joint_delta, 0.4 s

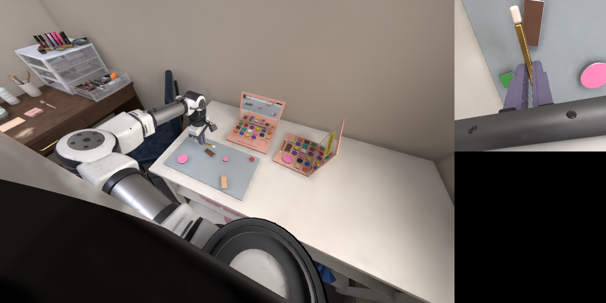R joints -87 101 104 95 -100 -76 83, 642 360 70, 0 0 -100, -100 -4 0, 7. Torso joints 617. Base. Camera 239 32 622, 56 27 -78, 43 -90 0

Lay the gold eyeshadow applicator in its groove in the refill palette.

R601498501505501505406499 T499 B500500500
